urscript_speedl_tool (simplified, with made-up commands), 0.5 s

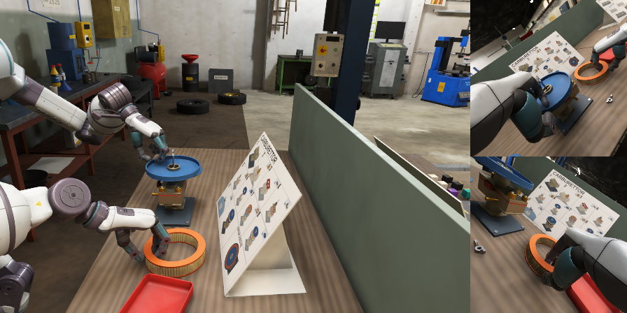R -203 544 670, 20 98 8, 91 -22 35, 18, tips 21 36 153, 30 74 155, 5 76 154. L -254 429 985, 19 98 -10, -91 21 36, 6, tips 25 -39 133, 27 -76 135, 8 -54 93. Base. Camera 578, 1 38 93, 100 -3 0

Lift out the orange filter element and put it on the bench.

right: speedl(in_tool([0.000, 0.000, 0.000, 0.00, 0.00, 0.00]), a=5)
right: rq_move(166)
right: set_thumb([0.001, -0.024, 0.000])
right: set_index([0.000, 0.033, 0.000])
right: set_middle([0.000, 0.024, 0.001])
left: speedl(in_tool([0.000, 0.001, 0.001, 0.00, 0.00, 0.00]), a=5)
left: rq_move(255)
left: set_thumb([0.000, -0.011, 0.000])
left: set_index([0.001, 0.015, 0.000])
left: set_middle([0.000, 0.000, 0.000])
set_base([0.000, 0.000, 0.000])
